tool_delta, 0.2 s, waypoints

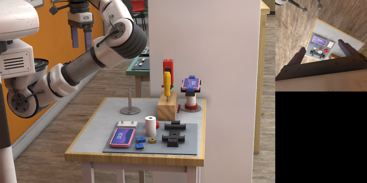R -201 300 1463, 0 100 0, -48 0 88, 110. Base. Camera 665, -1 30 95, 100 3 0

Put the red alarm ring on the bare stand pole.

R500500501 B496540469
